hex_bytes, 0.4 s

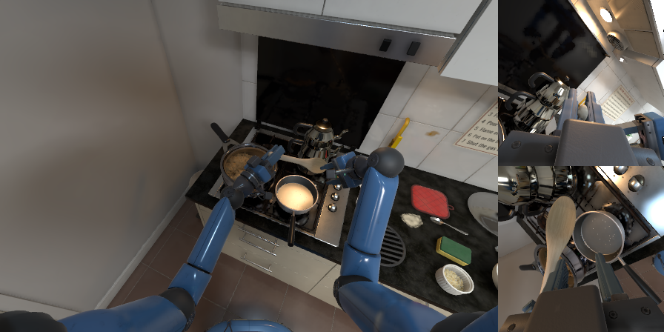R 266 583 453, -26 83 49, 38 56 -74, 42. L 99 536 520, 68 -22 70, 51 -53 -67, 14. Base. Head 0 50. Camera 911, 0 77 64, 100 0 0

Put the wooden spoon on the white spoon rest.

6C867D7509B684CA0B8C65D181380E7AA8F3765FF6800800800800800
